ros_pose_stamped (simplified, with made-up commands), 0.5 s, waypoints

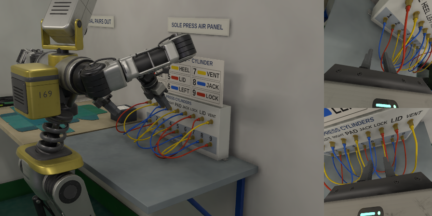R 469 -51 228, 59 -3 -81, -4 -100 0, 30. L 444 301 127, 58 -40 -71, -2 -88 48, 30. Base. Camera -528 -1244 617, 61 75 -25, 77 -63 1
right_pose: {position: {x: 0.4689, y: -0.0510, z: 0.2280}, orientation: {x: 0.951, y: -0.021, z: 0.309, w: 0.007}}
right_gripper: {position: 0.0299}
left_pose: {position: {x: 0.4441, y: 0.3015, z: 0.1269}, orientation: {x: 0.921, y: 0.066, z: 0.300, w: 0.239}}
left_gripper: {position: 0.0299}
base: {forward: 0.0000, left: 0.0000, turn_left: 0.000}

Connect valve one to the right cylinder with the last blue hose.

right_pose: {position: {x: 0.4618, y: -0.0603, z: 0.2296}, orientation: {x: 0.951, y: -0.021, z: 0.309, w: 0.007}}
left_pose: {position: {x: 0.4364, y: 0.3049, z: 0.1282}, orientation: {x: 0.923, y: 0.060, z: 0.293, w: 0.243}}
base: {forward: -0.0002, left: 0.0000, turn_left: 0.000}
